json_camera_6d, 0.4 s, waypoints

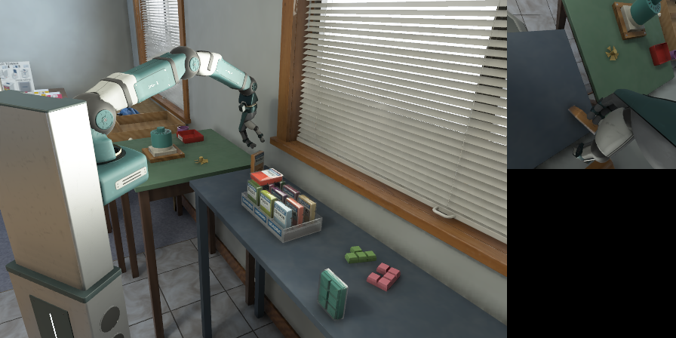R 13 -110 1512, 56 83 10, -60 31 74, 48, tips 15 14 124, 21 77 125, 4 78 125. Base. Camera 643, 2 -92 -39
{"arm": {"position": [0.013, -0.110, 1.512], "rotation": [-0.578, 0.469, -0.668, -0.597, 0.315, 0.738], "gripper": 0.048, "thumb": [0.015, 0.014, 0.124], "index": [0.021, 0.077, 0.125], "middle": [0.004, 0.078, 0.125]}, "base": [0.000, 0.000, 0.000]}

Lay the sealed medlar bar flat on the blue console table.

{"arm": {"position": [0.011, -0.108, 1.531], "rotation": [-0.488, 0.475, -0.732, -0.653, 0.357, 0.668], "gripper": 0.048, "thumb": [0.016, 0.014, 0.124], "index": [0.021, 0.078, 0.125], "middle": [0.004, 0.079, 0.125]}, "base": [0.000, 0.000, 0.000]}
